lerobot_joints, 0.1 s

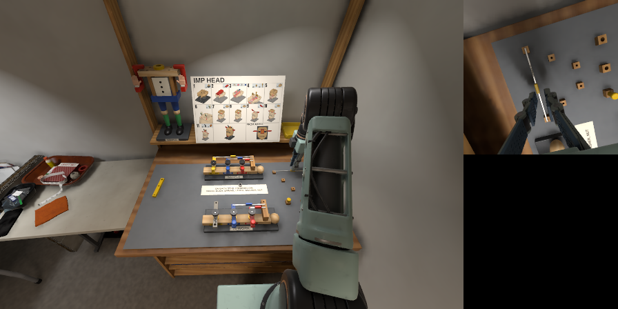R joints 13 55 -10 72 10 54 66, 612 -192 939, 0 0 -100, -100 1 0, 19. Torso joints 446. Base. Camera 3 133 1587, 73 -2 -68, -2 -100 0
{"j1.pos": 12.5, "j2.pos": 54.9, "j3.pos": -9.9, "j4.pos": 72.4, "j5.pos": 10.2, "j6.pos": 53.7, "j7.pos": 66.4, "grip.pos": 14, "t1.pos": 445.8, "forward.pos": 0.0, "left.pos": 0.0, "turn_left.pos": 0.0}

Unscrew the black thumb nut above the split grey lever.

{"j1.pos": 8.7, "j2.pos": 49.1, "j3.pos": -11.2, "j4.pos": 80.8, "j5.pos": 10.7, "j6.pos": 51.7, "j7.pos": 71.4, "grip.pos": 14, "t1.pos": 445.8, "forward.pos": 0.0, "left.pos": 0.0, "turn_left.pos": 0.0}
